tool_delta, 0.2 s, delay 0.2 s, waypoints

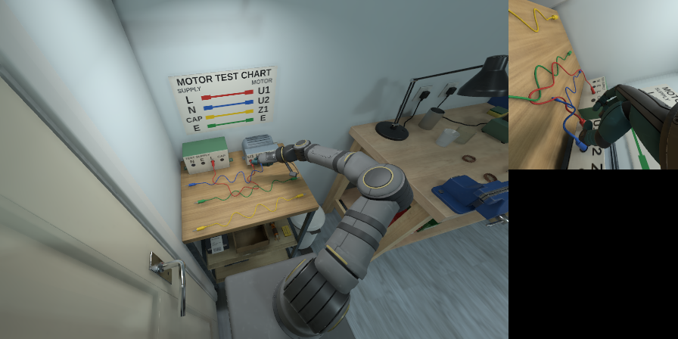R 22 599 576, -30 85 44, -95 -28 -11, 12, tips 14 22 91, 15 57 92, 6 36 62. Base. Head -14 48. Camera 694, 0 74 67, 100 0 0

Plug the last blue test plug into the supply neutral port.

R534583498502530555499t500500500i500500500m500500499 B500500500
